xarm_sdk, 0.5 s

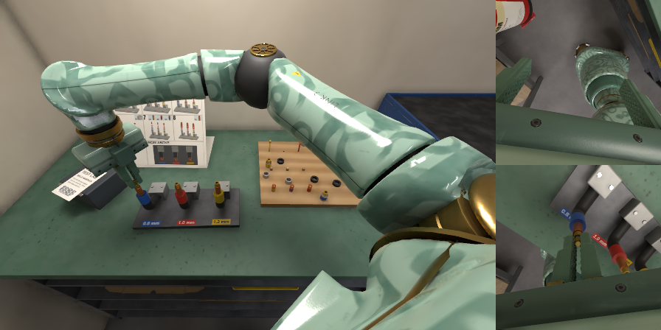R 561 -51 167, 0 -2 -100, 25 -97 2, 7. L 383 290 298, 0 0 -100, 0 -100 0, 110. Base. Head -40 44. Camera 156 -53 514, 55 -46 -69, -64 -77 0
right.set_servo_cartesian([560.9, -51.4, 167.0, 179.1, 0.4, 14.6])
right.set_gripper_position(56)
left.set_servo_cartesian([383.2, 290.3, 298.4, 179.9, 0.0, 0.1])
left.set_gripper_position(850)
base.move(0.0, 0.0, 0.0)
head.move(-40.0, 43.9)

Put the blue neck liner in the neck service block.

right.set_servo_cartesian([560.0, -51.5, 165.4, 179.1, 0.5, 14.6])
right.set_gripper_position(141)
left.set_servo_cartesian([383.1, 290.4, 298.4, 179.9, 0.0, 0.1])
base.move(0.0, 0.1, 0.0)
